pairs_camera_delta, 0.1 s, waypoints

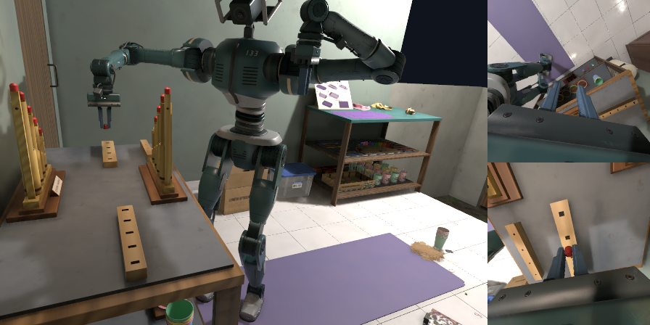R -529 -144 1199, -8 94 33, -91 6 -41, 15. L 172 -210 908, -8 94 34, -40 28 -87, 31. Base. Camera 456, 8 -94 -33

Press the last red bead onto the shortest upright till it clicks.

R: position x=+72 y=-15 z=-32 rotation rx=+0.4 ry=+0.2 rz=-0.5 grip=-15 | L: position x=+0 y=+0 z=+0 rotation rx=-0.4 ry=+0.6 rz=-0.1 | base forward=+0 left=+0 turn_left=+0.0
